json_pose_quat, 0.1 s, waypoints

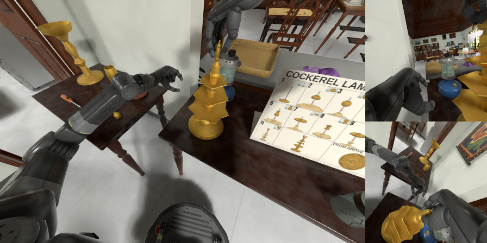R 540 3 351, 0 -1 -100, 49 87 -1, 9, tips 12 38 124, 21 58 124, 5 65 125, -12 66 122, -27 70 110. L 621 145 183, 34 -61 -71, -86 9 -50, 24, tips 15 -19 125, 15 -74 126, 6 -43 74, -10 -41 66, -21 -39 59. Base. Camera 169 20 500, 60 16 -78, 21 -98 -4
{"right": {"position": [0.540, 0.003, 0.351], "rotation": [0.003, 0.254, 0.967, -0.006], "gripper": 0.009, "thumb": [0.012, 0.038, 0.124], "index": [0.021, 0.058, 0.124], "middle": [0.005, 0.065, 0.125], "ring": [-0.012, 0.066, 0.122], "little": [-0.027, 0.070, 0.110]}, "left": {"position": [0.621, 0.145, 0.183], "rotation": [0.052, 0.558, -0.738, 0.377], "gripper": 0.024, "thumb": [0.015, -0.019, 0.125], "index": [0.015, -0.074, 0.126], "middle": [0.006, -0.043, 0.074], "ring": [-0.010, -0.041, 0.066], "little": [-0.021, -0.039, 0.059]}, "base": [0.000, 0.000, 0.000]}

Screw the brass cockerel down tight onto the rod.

{"right": {"position": [0.542, -0.001, 0.351], "rotation": [0.002, 0.267, 0.964, -0.004], "gripper": 0.014, "thumb": [0.012, 0.035, 0.125], "index": [0.021, 0.060, 0.124], "middle": [0.005, 0.068, 0.125], "ring": [-0.012, 0.069, 0.122], "little": [-0.026, 0.073, 0.110]}, "left": {"position": [0.620, 0.144, 0.183], "index": [0.015, -0.073, 0.126], "middle": [0.007, -0.044, 0.073]}, "base": [0.000, 0.000, -0.001]}
